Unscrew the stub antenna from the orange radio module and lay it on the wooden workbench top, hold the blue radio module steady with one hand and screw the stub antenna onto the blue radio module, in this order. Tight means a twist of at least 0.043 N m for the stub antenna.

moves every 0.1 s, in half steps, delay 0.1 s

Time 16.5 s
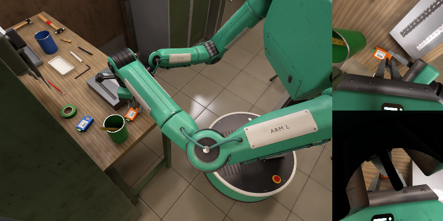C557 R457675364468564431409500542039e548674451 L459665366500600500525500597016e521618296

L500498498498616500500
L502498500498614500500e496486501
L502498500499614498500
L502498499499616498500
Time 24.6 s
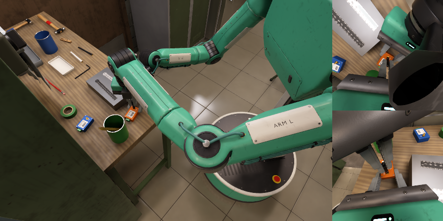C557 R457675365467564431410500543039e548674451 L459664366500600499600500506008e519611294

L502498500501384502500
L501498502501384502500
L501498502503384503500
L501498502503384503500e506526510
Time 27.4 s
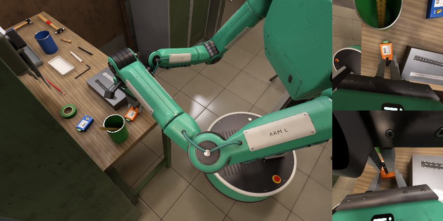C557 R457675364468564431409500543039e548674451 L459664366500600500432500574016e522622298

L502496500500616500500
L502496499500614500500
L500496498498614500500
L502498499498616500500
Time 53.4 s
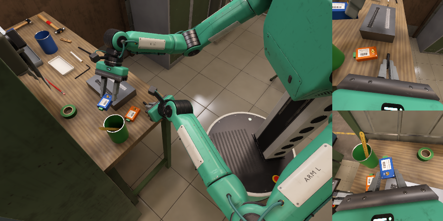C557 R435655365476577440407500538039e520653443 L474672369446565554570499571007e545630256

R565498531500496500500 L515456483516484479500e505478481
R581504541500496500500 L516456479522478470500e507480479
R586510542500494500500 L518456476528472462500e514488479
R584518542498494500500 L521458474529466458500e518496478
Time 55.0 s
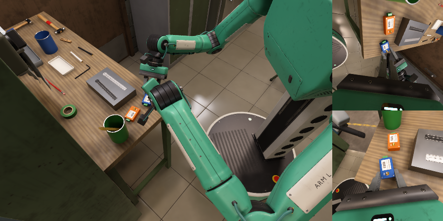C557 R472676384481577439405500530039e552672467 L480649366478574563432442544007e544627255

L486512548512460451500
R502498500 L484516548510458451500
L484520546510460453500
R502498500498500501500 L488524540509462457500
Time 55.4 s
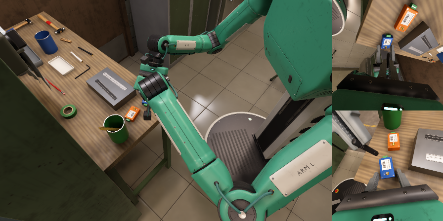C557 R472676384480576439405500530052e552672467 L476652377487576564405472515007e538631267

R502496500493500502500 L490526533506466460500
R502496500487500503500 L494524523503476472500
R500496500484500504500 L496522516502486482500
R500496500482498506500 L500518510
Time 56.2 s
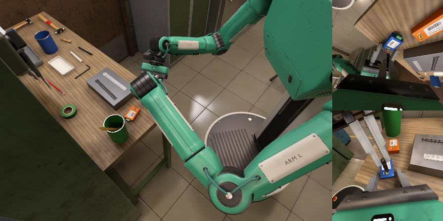C557 R472675384477563426404500529052e559675468 L474660385494576565400500491007e535635278

hold
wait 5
R503500497 L500498498
hold
hold
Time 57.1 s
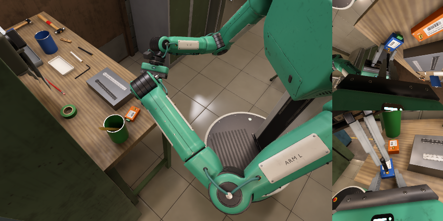C557 R472675384477562425404500529039e560675468 L474660384494576565400500491007e535635278

hold
R502500499500500500500 L502504499
L505508497
L505508495
L503506497
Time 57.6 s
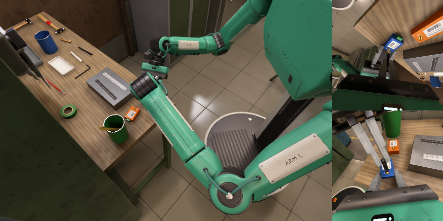C557 R472675384477562425404500530039e560676468 L474661384494576565400500491007e535636277

L502506499
L502504499
L502502499
L502502499
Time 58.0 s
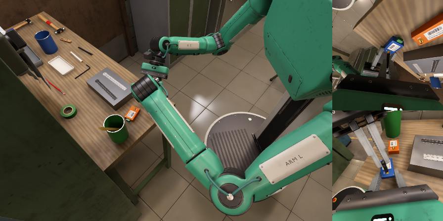C557 R472675384477562425404500530039e560676468 L474662384494576565400500491007e536636277

hold
hold
L502500500500500500515
hold
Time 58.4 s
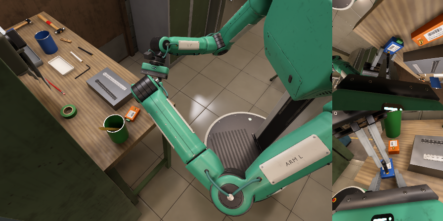C557 R472675384477562425404500529039e560676468 L474663384494576565400500491007e536637277

hold
hold
L502496499496500501500
L502496499492500500500
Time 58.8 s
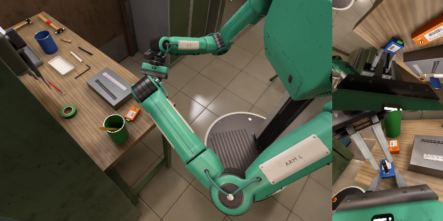C557 R472675384477562425404500530039e560676468 L474663384494576565400500491022e536637277

L500498500484500498500
L502498500474500498500
L501496502464500497500
L500496500457500498500
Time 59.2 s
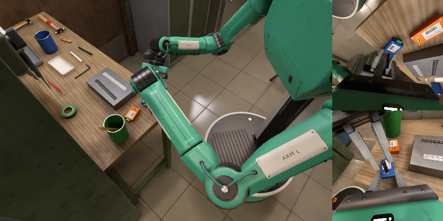C557 R472675384477562425404500530039e560676468 L474663384495585552400500491022e532632280

L500496500455500497500
L502496500456500495500e459440558
L502496500458500496500
L502498500462500497500
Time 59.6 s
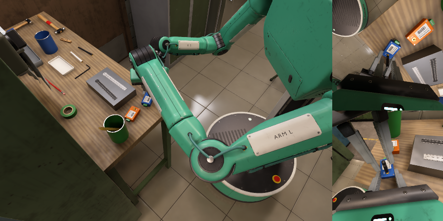C557 R472675384477562425404500529039e560675468 L474663384498598521400500492022e523620290

L502498499467498498500
L502496499478500499500
L502496499490500500500
hold
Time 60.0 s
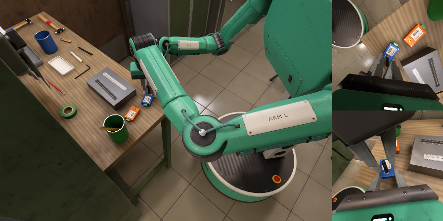C557 R472675384477562425404500529039e560675468 L474663384500600501400500492022e518612301

hold
L502502500498500500494
L501504502498500500485
L501502502
hold
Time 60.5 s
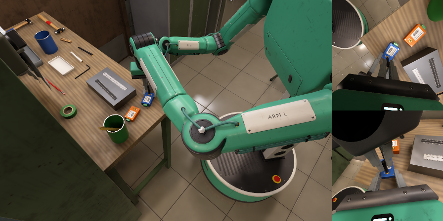C557 R472675384477562425404500529039e560675468 L474663385500600499400500491008e518612303

hold
L502500500502508500497
L502500500500548500500
L502500500500590498500
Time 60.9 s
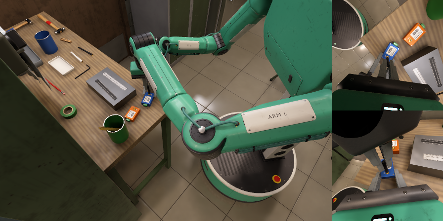C557 R472675384477562425404500529039e560675468 L474663385500600499400500499007e518612303

L502500500500608498500
L502500500500610500500
L502500500500610500500
L502500499500610500500
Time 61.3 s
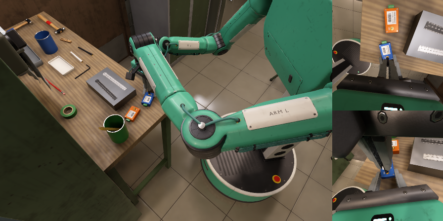C557 R472675384477562425404500530039e560675468 L474663385500600499430501571007e517608302

L502500499500610500500
L502500499498612500500
L502500499498612500500
L502500499498610500500
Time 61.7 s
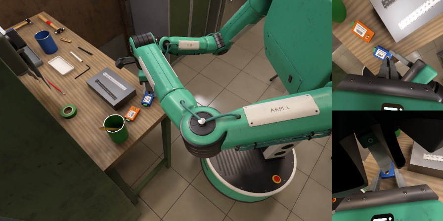C557 R472675384476562425404499529039e560675468 L474663385500600499507501600007e516605302

L502500499500610498500
L502500499500612498500
L502500499498612500500
L502500499498610500500
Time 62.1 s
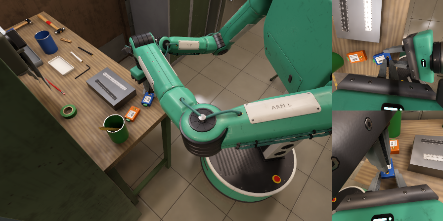C557 R472675384477562425404500529039e560675468 L474663385500600500579500561007e516602302

L500500498498610500500
L500500498500610500500
L500500498500610500500
L500500498498612500500e499500504
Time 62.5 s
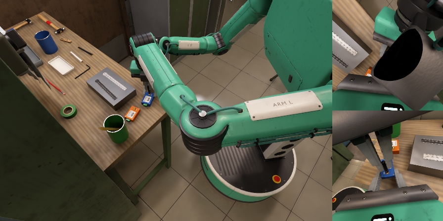C557 R472675384476562425404499530039e560675468 L474664385500600500598500482007e515600302

L500500498498612500500
L500500498498610500500
L500500498498610500500
L500500498500612500500
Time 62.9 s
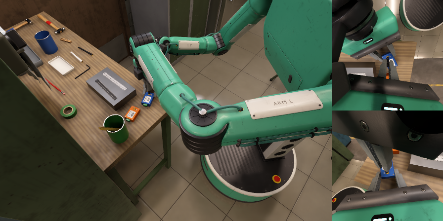C557 R472675384477562425404500530039e560676468 L474664385501600499551499414007e515598302

L500500498500612500500
L500500498498610500500
L500500498498610500500
L500500500500602500500
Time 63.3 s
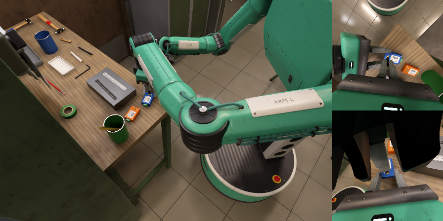C557 R472675384477562425404500530039e560676468 L474664385501600499470500405007e515597302

L500500498500564502500
L500500500500522502500
hold
hold
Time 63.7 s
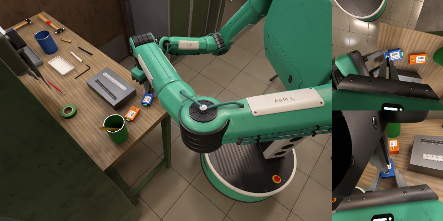C557 R472675384477562425404500530039e560676468 L474664385501600499435500424007e515596302

L502498499500500500500
hold
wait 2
L502498499500500500509
hold
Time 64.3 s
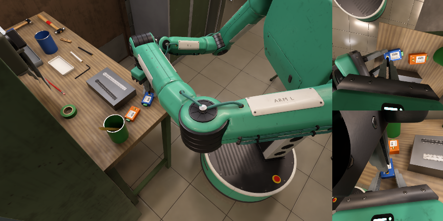C557 R472675384477562425404500529039e560676468 L474664385501600499435500424007e515596302

hold
hold
L500498498501480502500
L500500498501436502500
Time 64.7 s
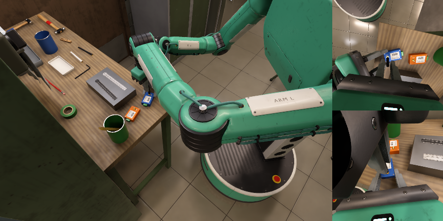C557 R472675384477562425404500530039e560676468 L474664385501600499437500423016e515596302

L500500498501400502500
L502498499501386502500
L502498499502384500500
L502498499502384500500
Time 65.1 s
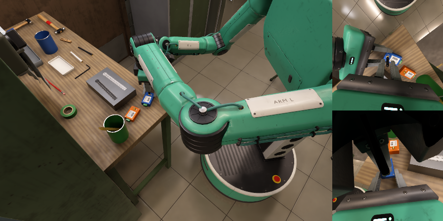C557 R472675384477562425404500529039e560676468 L474664385500600500506500400016e515597302

L502498499501386502500
L502498499501386502500
L500498498502384500500
L500500498502384500500
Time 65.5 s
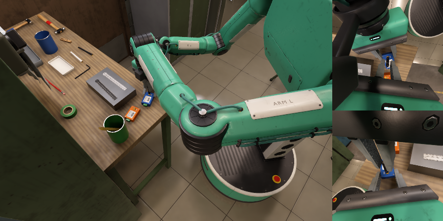C557 R472675384477562425404500529039e560676468 L474664385500600500580500441016e515598302

L502500499501384502500
L504498499501386502500
L502498499501386502500
L500498498502384500500
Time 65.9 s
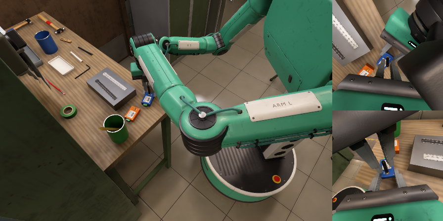C557 R472675384477562425404500529039e560676468 L474664385500600500597500524016e515600301

L502498499502384500500
L502498499500384502500
L502498500500384502500
L502498500501386502500
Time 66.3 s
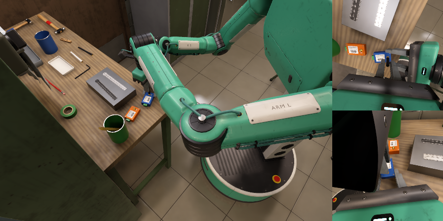C557 R472675384477562425404500530039e560676468 L474664385500600499543501590016e516602302

L502498499501386502500
L503500497501384502500
L502500499501384502500
L502498499502384500500
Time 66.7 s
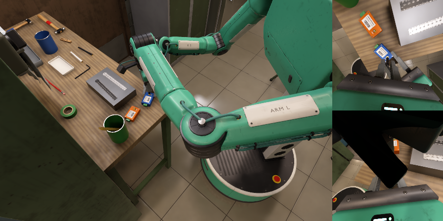C557 R472675384477562425404500529039e560676468 L474664385500600500458500591016e516605302

L502498499502404500491
L500498498500448500500
hold
hold
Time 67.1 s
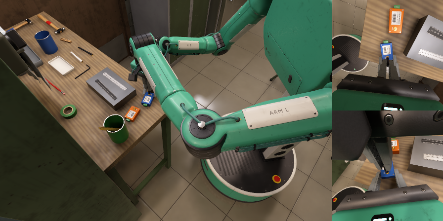C557 R472675384477562425404500530039e560676468 L474664385501600500416501554008e517607302

L502498499500518502497
L502498499500564500500
L502498499500602500500
L500498498500614500500
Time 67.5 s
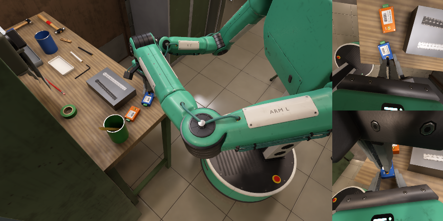C557 R472675384477562425404500530039e560676468 L474664385500600500438501578007e516607302

L500498498498614500500
L500498498498614500500
L500498498498616500500
L500498498500616500500
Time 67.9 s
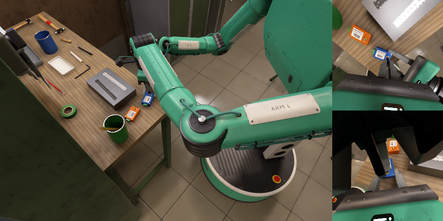C557 R472675384477562425404500530039e560676468 L474664385500600499520500598007e516603302

L500498498500616500500
L500498500498616500500
L502498500498614500500
L502498499500614500500
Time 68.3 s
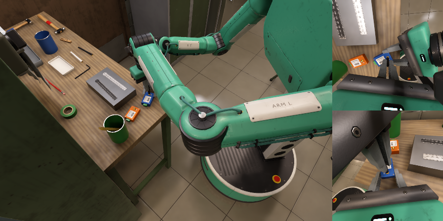C557 R472675384477561425405500530039e560676468 L474664385501600499588500547007e515601302

L502498499500616500500
L502498499498616500500
L502498500498616500500
L502498500498616500500
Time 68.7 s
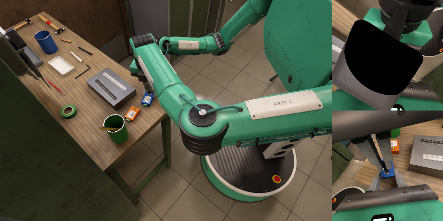C557 R472675384476561425404500530039e560676468 L474664385500600500592499462007e515599302

L502498499498616500500
L502498499498614500500
L502498499500614500500
L502498499500616500500
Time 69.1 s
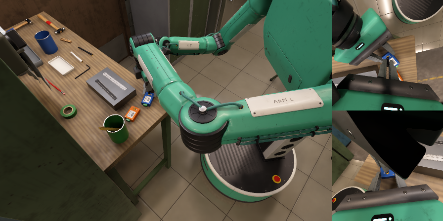C557 R472675384477562425404500529039e560676468 L474664385500600499530499405007e515597302

L502498499498616500500
L502498499498616500500
L500498498498598500500
L500498498500552500500
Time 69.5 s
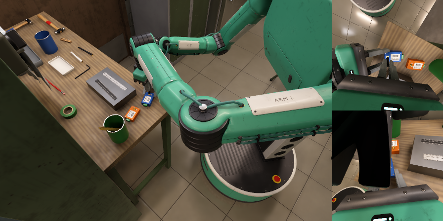C557 R472675384477562425404500529039e560676468 L474664385500600500446500416007e515595302

L500498498500514500500
hold
hold
L502498499500500502509
hold
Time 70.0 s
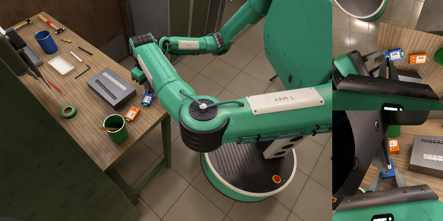C557 R472675384477562425404500530039e560676468 L474664385501600500435500424007e515595302

hold
hold
hold
hold
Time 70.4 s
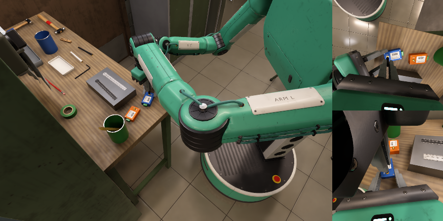C557 R472675384477562425404500529039e560676468 L474664385500600500435500424011e515595302

L500498498500482500500
L502498499500436500500
L502498499501400502500
L502498499501386502500
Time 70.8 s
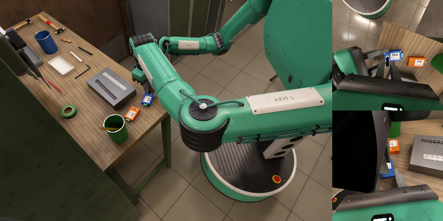C557 R472675384477562425404500529039e560676468 L474664385500600499453500411016e515595302

L502498499502384500500
L502498499502384500500e502516499
L502498499501386502500
L502498499501386502500
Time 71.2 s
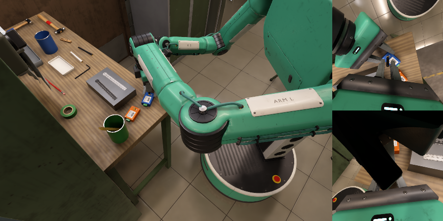C557 R472675384477562425404500529039e560676468 L474664385501600500538499407016e515597302

L500498498501384502500
L500498498501384502500
L502498499501384502500
L504500499502384500500
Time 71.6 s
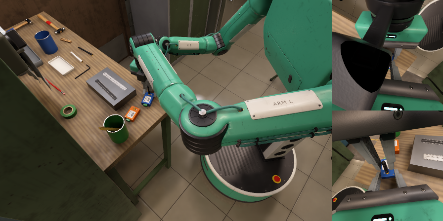C557 R472675384477562425404500529039e560676468 L474664385500600500595500470016e515599302

L502500499502384500500
L500498498501386502500
L502496499501386502500
L502498499501384502500
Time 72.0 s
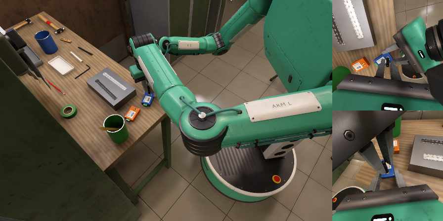C557 R472675384477562425404500529039e560676468 L474664385500600500584500554016e515601302

L502500499500384502500
L502498499500384500500
L502498500501384502500
L502498499501386502500
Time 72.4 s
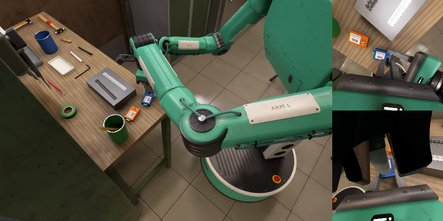C557 R472675384477562425404500529039e560676468 L474664385500600499511501599016e516603302

L502498499501386502500
L500498498501384502500
L502500499502402500491
L502500499500448500500
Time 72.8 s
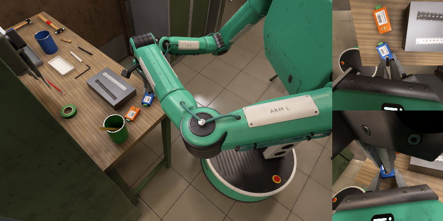C557 R472675384477562425404500529039e560676468 L474664385500600500431500572016e516606302

L502498499
hold
L502498499500518500500
L502498499500562500497
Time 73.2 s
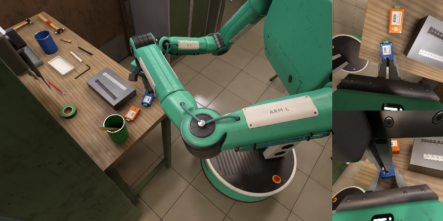C557 R472675384477562425404500529039e560676468 L474664385500600499416501554008e516607302

L500498498500600500500
L500498498499614498500
L500498498498616500500
L500498498500616500500
